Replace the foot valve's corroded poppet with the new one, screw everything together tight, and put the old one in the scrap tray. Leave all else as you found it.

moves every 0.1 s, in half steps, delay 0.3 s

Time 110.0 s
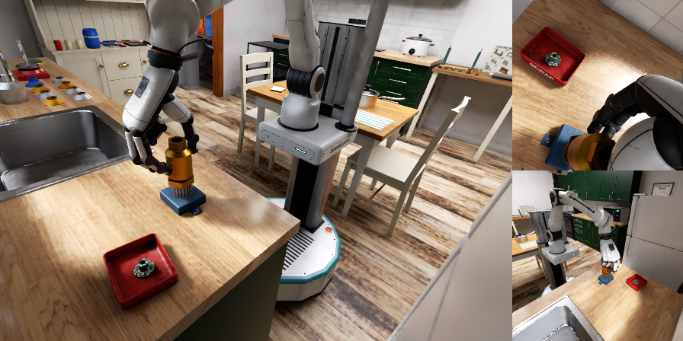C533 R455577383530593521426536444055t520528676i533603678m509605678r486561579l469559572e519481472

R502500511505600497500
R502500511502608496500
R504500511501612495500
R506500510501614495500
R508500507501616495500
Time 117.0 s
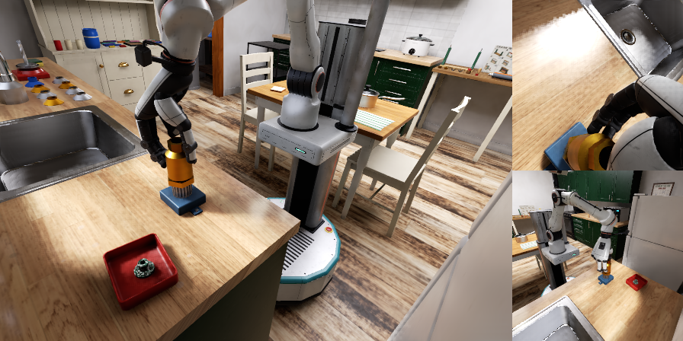C533 R455577384530593479420536548055t521528677i534603678m508605678r486560580l469560572e521482469

R512498505498614497500
R511498503498614497500
R508498502498590497500t502520496i499491498m500490497
R504496502496548498500t500502500i500499500m500499500
Rt500499500i500501500m500501500
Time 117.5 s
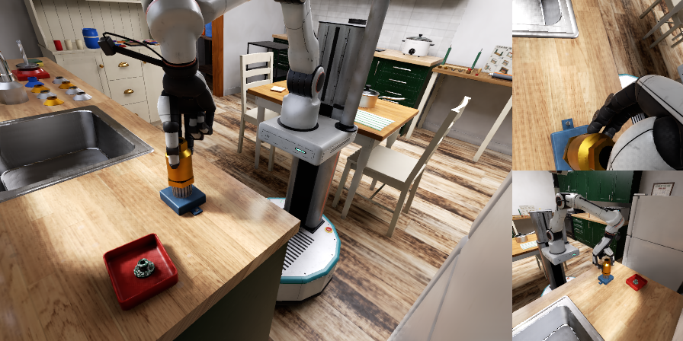C533 R455577385495593464507537593055t521528677i534603678m508605678r486560580l469560572e517488462

Rt500499500i500501500m500502500
R498496501497478499500t500499500i500502500m500502500
R495498503497434499500t500498500i500502500m500503500
R490498503499400498500t500494500i500506500m500506500r500498503l500499502
R489498502500386500500t500496500r500498509l500499505
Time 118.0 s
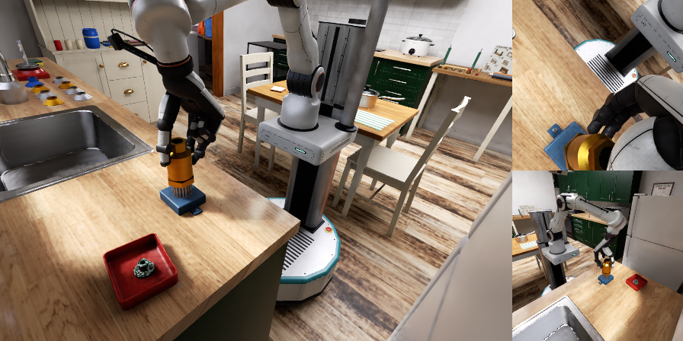C533 R456577385482593468544537582059t521525677i534605678m508606678r486560580l469560572e514490460

R489498497498384501500t500498500m500502500l500498505
R493498495498384501500t500501500i500501500m500499500r500499505l501497508
R493498495498384501500r500500503l501498506
R496500493499388503500r500500503l501499505
R498498492499392503500r500500503
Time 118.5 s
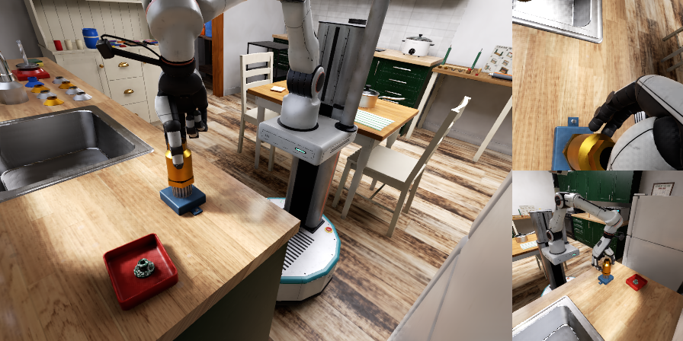C533 R455577384515592465466538586070t521521677i534611678m509613678r486558587l469558577e518486464

R499498491498398501500r500500503l501500502
R500496493498402501500
R501496495496408500500r500500502
R503498494496412500500
R504500495496416500500
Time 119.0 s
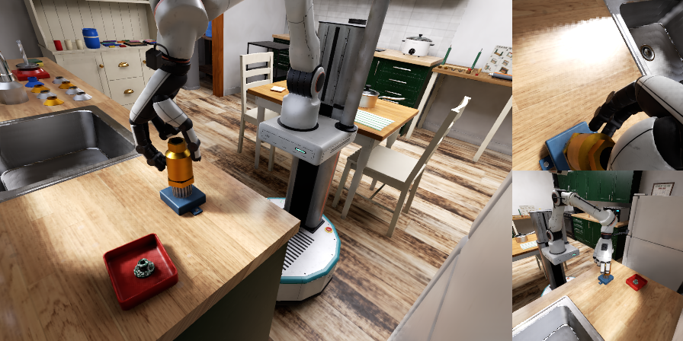C533 R455577383538592496408538512069t521522677i534611678m509611678r486557592l470556584e520482469

R507498496497418499500
R507498496497418499500
R508498498497418499500
R509498499497418499500
R509498499496418498500
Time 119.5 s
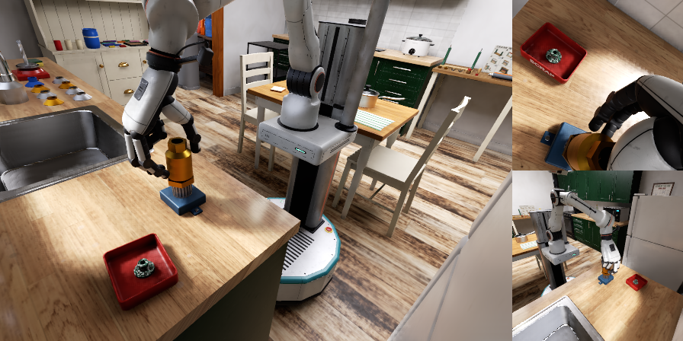C533 R455577383528592526431538439069t521522677i534611678m509611678r486557594l470556585e518482470

R510498501498416497500
R510498501499416498500
R511498503499416498500
R510500506500414496500
R508500507500412496500
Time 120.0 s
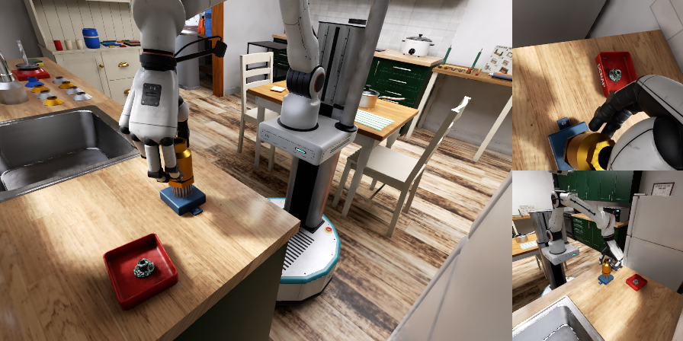C533 R456577383504593538488538408069t521522677i534611678m509611678r486557594l470556585e515485468

R507500508501412497500t500504500i500496500m500496500
R508498509501410497500t500506500i500495500m500495500
R506498510501410497500i500495500m500495500
R504500507501436497500t500505500i500495500m500495500
Rt500501500i499499500m500499500
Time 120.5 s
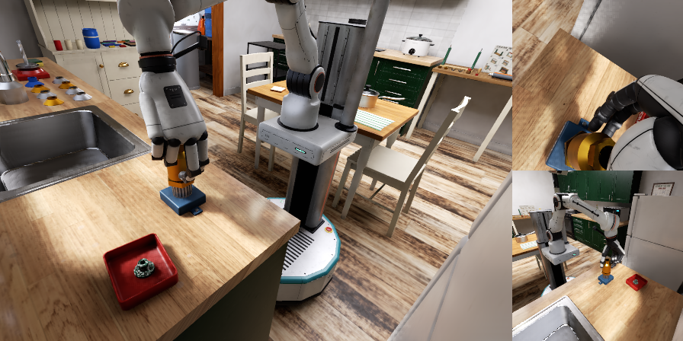C533 R456577384472593526566538435067t521522677i534611678m509611678r486557594l470556585e512488464

Rt501515497i499494499m500494498r500500498l500500498
Rt502528493i498488497m500488496r500500496l500500496
Rt503535491i498484497m500484495r500500496l501500496
R503498501501528502500r500500496l501501496
R501498497501566502500t503535491i498484497m500483495r500500496l501501496
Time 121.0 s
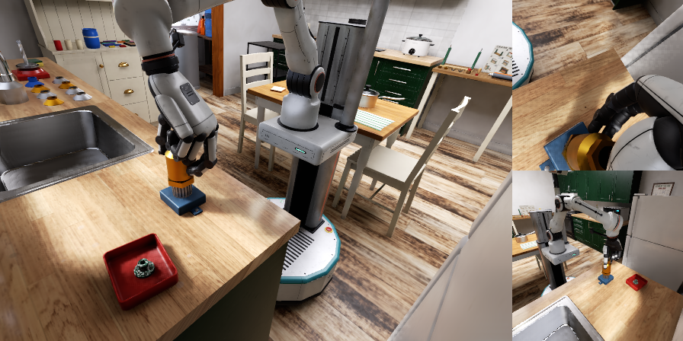C533 R456577384464593511588537471057t521527677i534605678m508605678r486557593l470556584e511490462

R500498496501588502500r500500496
R497498495501594502500r500501496l500501497
R495498496502592503500r500501496l500501497
R495498496502590503500
R495498499502588503500r499501496l500501497
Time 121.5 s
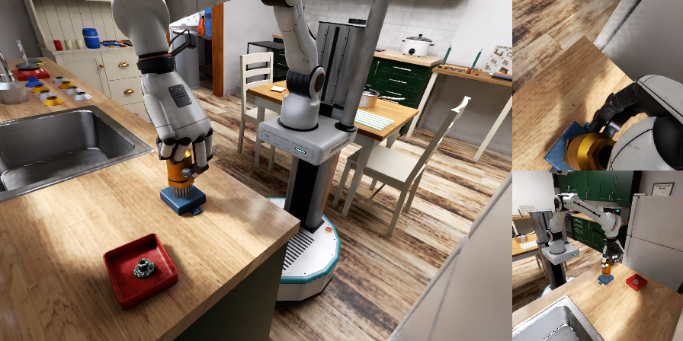C533 R456577384473593525570536439055t521529676i534604678m508605678r486557586l470557578e511489463

R496498500502588503500
R496498500503586505500
R494498501505584504500r500502499l500501499
R495498503504584502500
R495498503504584502500
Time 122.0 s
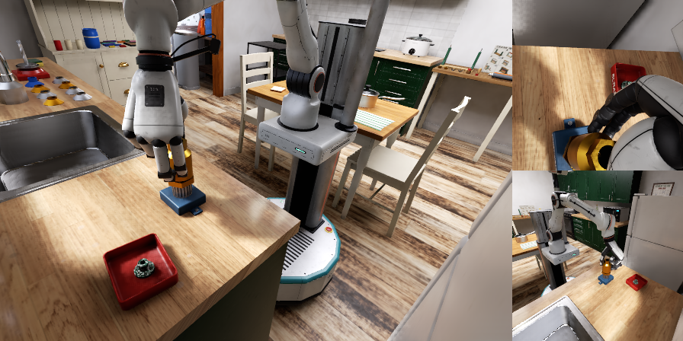C533 R456577383502593536501536407055t521528677i534603678m508605677r486558581l469559573e514485468

R496498505504582500500r499502499
R496498505504584500500
R497498506504586500500
R497498506506588499500
R498498508505590497500
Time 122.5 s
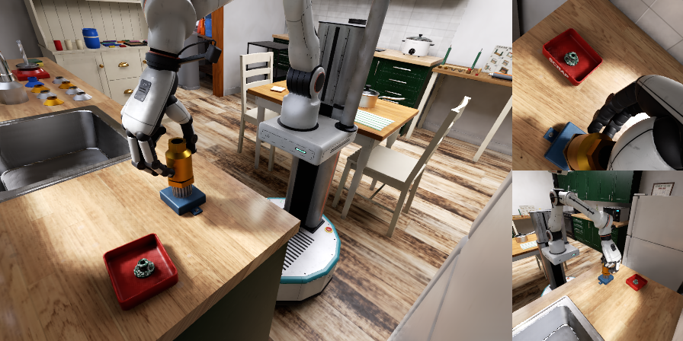C533 R455578383527593524434536434055t521528677i534603678m508605677r486560580l469560572e518482471

R499498510503594498500
R499498510502598496500
R502498511502606496500
R503498510502610496500
R506498510501616495500
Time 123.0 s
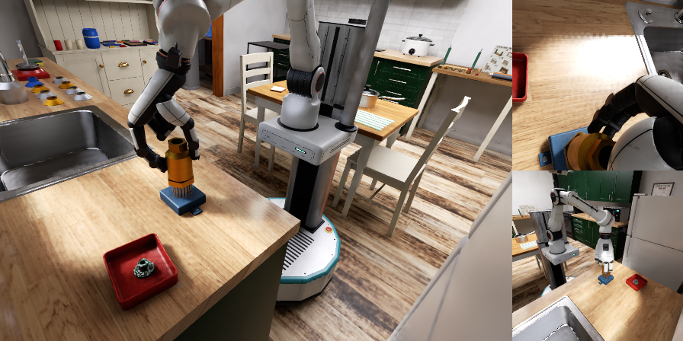C533 R455578384536593496407536506055t520528677i534603678m508605677r485561579l469560572e521481471

R508498509500616496500
R508498507500616496500
R510498506498616497500
R509498504498614497500
R508498502498604497500t503527494i499488498m500487497
